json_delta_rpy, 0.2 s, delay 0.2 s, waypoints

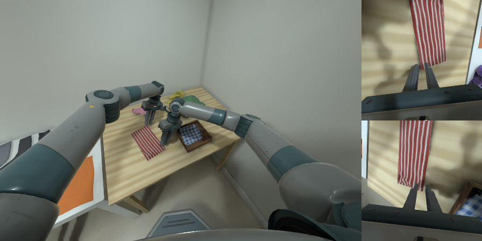R 545 45 35, -22 36 -91, 47 -78 -42, 24. L 718 152 35, -22 36 -91, -48 77 42, 20. Base. Camera 137 -10 661, 68 -8 -73, -11 -99 0

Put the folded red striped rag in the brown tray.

{"right": {"position": {"x": 8.0, "y": -7.0, "z": 48.7}, "rotation": {"roll": -9.3, "pitch": -6.4, "yaw": 8.3}}, "left": {"position": {"x": -7.2, "y": 11.1, "z": 48.7}, "rotation": {"roll": -10.8, "pitch": -6.1, "yaw": 8.4}}, "base": {"forward": -0.2, "left": 0.1, "turn_left": 0.0}}
